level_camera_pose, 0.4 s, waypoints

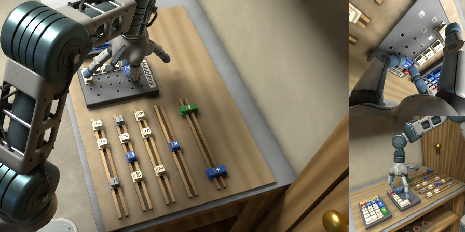R -44 799 712, -7 98 19, -33 -21 92, 14, tips 0 -16 157, 107 0 151, 0 17 157, -108 0 151. Camera 865, 8 82 57, 100 -10 0
R489700428493598519467479592014t500500500i500500500m500500500r500500500

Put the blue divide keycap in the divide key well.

R489702428493598519467479592000t500503499m500495498
